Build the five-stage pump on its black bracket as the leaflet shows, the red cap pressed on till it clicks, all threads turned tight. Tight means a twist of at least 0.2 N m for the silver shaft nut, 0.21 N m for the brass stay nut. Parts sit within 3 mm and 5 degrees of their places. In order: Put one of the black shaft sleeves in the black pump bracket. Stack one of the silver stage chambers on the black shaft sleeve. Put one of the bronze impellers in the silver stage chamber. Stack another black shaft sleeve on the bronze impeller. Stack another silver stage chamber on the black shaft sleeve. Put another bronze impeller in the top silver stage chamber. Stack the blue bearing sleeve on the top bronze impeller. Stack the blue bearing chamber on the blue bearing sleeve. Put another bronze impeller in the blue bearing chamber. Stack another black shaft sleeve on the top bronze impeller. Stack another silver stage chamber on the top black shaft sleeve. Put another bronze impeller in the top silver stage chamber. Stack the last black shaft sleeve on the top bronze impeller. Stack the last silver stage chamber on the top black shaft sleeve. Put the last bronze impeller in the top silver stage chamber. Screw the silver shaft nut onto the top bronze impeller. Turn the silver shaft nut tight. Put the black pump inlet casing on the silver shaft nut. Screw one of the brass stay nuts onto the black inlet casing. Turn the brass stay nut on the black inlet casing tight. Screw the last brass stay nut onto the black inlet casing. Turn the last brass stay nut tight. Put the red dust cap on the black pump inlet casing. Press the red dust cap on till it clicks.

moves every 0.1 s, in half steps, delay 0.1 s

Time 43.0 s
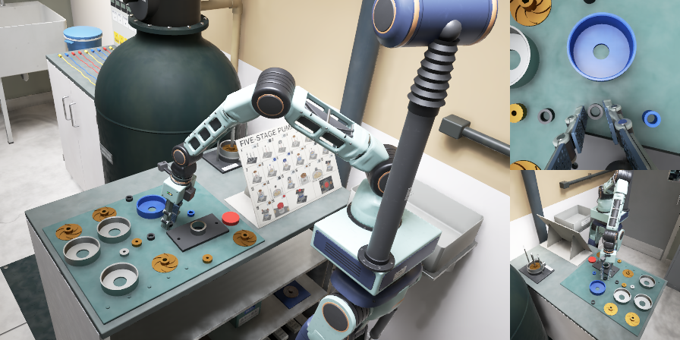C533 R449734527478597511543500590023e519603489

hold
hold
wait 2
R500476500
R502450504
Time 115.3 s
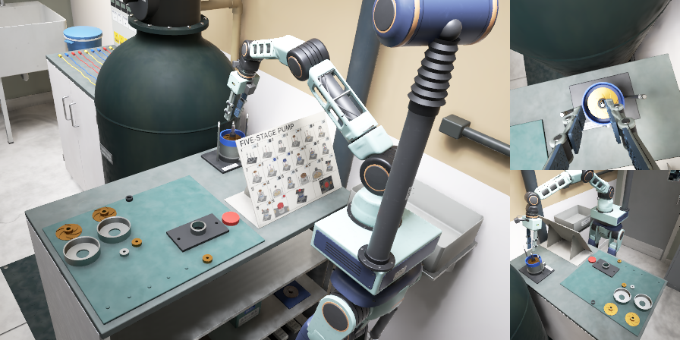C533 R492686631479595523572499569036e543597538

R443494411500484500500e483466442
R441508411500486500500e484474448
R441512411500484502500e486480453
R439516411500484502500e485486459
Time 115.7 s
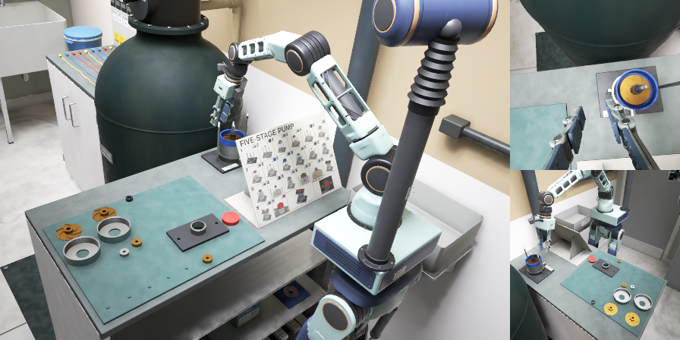C533 R479686610476595521563499577036e539590525

R439520415500484500540e485492463
R439524415500482500540e483496466
R439524415500482502540
R437524414500482502540
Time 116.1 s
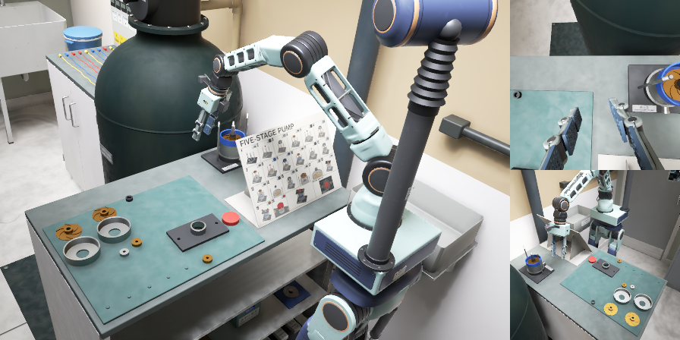C533 R465691591473595518553499585062e536589517

R437524416500482500540
R439526415500482500538
R437526412500482502500
R439526415500484502500
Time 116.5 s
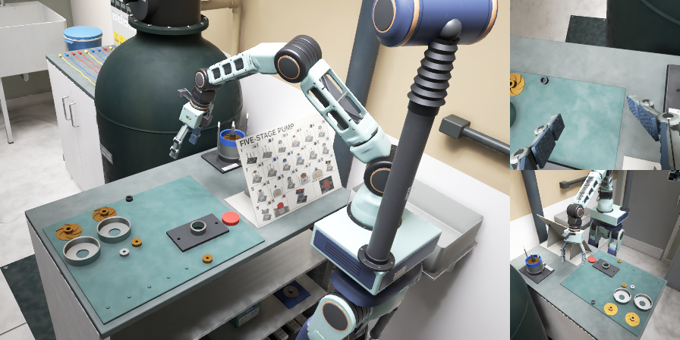C533 R452696572470594514541499591114e532590511

R437528414500484502500
R439528415500482502500e473522468
R441528417500482502500
R439528417500482502500
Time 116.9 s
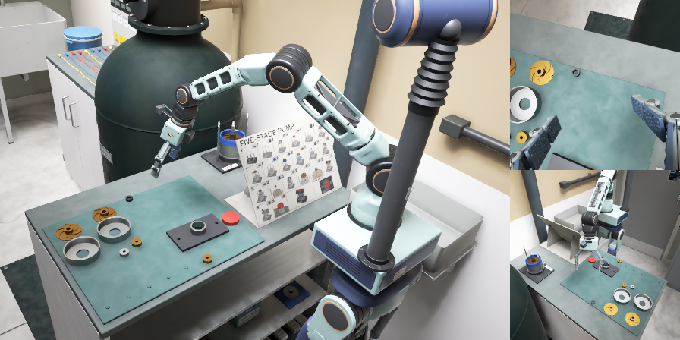C533 R438703553468594510528499596114e526595504

R439528417500484502500
R439528417500484502500
R439528415500484502500
R439528417500486502500
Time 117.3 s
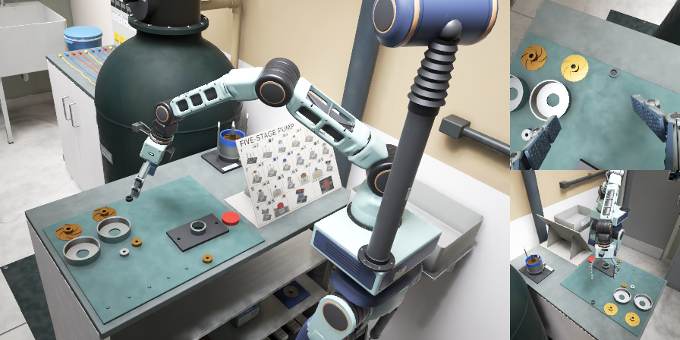C533 R424709534466594506516499599114e519603498

R439530417500486502500
R441536419500486502500
R448544425500488502500
R466548453
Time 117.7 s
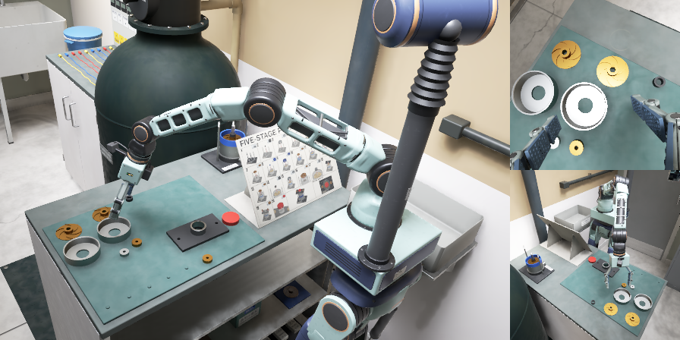C533 R412717516465594503506499600114e513615492

R484546479
R494526496
hold
R502500500
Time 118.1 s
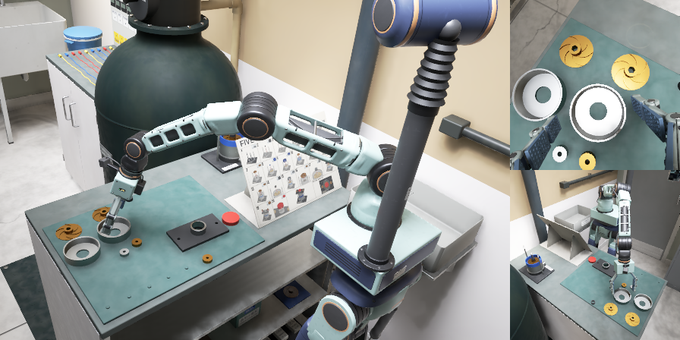C533 R409723513465593502505500600114e511620491

hold
R500506502
R500526502
R500548500
